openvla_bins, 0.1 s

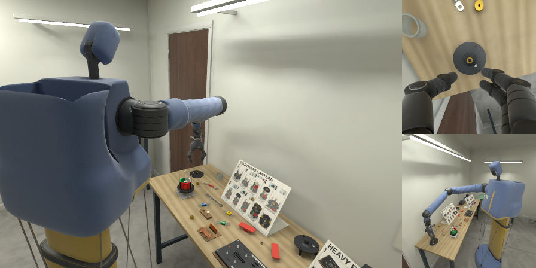R -35 217 1892, -3 95 33, -98 3 -17, 49, tips 0 -37 176, 15 35 178, -15 35 178. Base. Camera 1780, 3 -95 -32

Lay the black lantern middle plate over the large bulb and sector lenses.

128 128 128 128 128 128 83 128 128 128 128 128 128 128 128 128 128 128 128
